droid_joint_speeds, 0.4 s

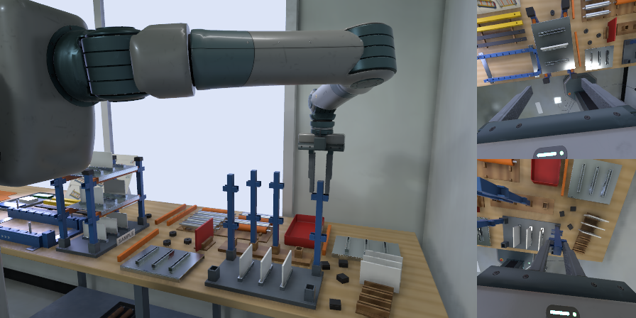R joints 99 67 -111 92 -87 77 24, 582 -519 1092, -1 0 -100, -1 -100 0, 33. L joints -28 133 31 117 -58 71 -137, 498 341 1310, 0 0 -100, 0 -100 0, 128. Torso joints 895. Base. Camera -381 -622 1342, 92 35 -17, 35 -94 0

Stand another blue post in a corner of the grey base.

[0.23, 0.02, -0.01, 0.02, 0.09, 0.20, -0.01, 0.74, 0.00, 0.00, 0.00, 0.00, 0.00, 0.01, 0.00, 0.00, -0.003, 0.000, 0.000, 0.000]
